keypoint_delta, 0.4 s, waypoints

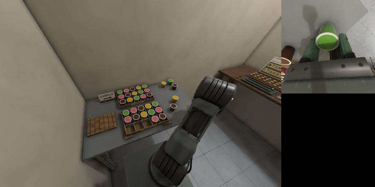R 437 602 456, 0 100 0, 90 0 -43, 50. Camera 662, 0 70 72, 100 0 0

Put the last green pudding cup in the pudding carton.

R471433491504501499496501502
